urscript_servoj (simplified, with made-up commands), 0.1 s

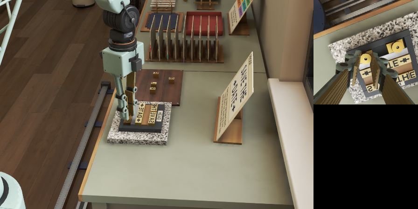R joints 33 27 127 0 26 -99, 518 -316 70, 0 0 -100, 91 -41 0, 23. Torso joints 54. Base. Camera -830 -664 923, 84 15 -51, 17 -99 -2
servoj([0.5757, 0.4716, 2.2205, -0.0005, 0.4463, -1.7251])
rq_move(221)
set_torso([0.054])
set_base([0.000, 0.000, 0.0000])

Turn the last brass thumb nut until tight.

servoj([0.5766, 0.4724, 2.2188, -0.0023, 0.4475, -1.3667])
rq_move(229)
set_base([0.000, 0.000, 0.0001])
